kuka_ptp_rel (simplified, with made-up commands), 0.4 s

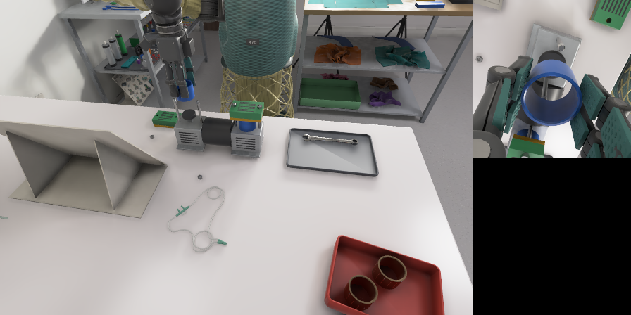R joints 118 40 76 98 111 91 -30, 744 -150 213, 0 0 -100, -100 7 0, 50. Torso joints 433. Base. Camera 1403 112 603, -69 -13 -71, -13 99 -5

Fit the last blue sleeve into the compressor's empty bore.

PTP_REL {A1 -2.13, A2 0.65, A3 -1.63, A4 1.85, A5 -2.20, A6 -3.08, A7 0.60}
GRIP(40.5)
